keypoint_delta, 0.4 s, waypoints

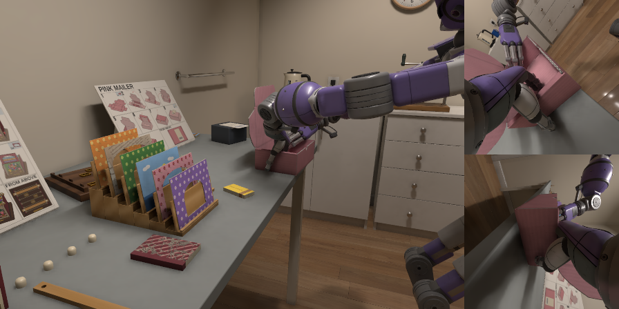R 208 309 1234, -77 61 17, -31 -13 -94, 11, tips 17 37 122, 22 64 125, 4 62 124, -12 60 121. L 142 325 1055, -22 97 7, -52 -5 -85, 86, tips 15 4 125, 21 -97 125, 4 -97 126, -12 -97 122. Base. Camera 1146, 0 27 96, 100 0 0

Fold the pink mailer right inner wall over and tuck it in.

R479490490540534503543540524t493504498i499496499m501501500r500499500 L503516501499496493496506484t500500500i506506501m500500500r500500500 B500500500
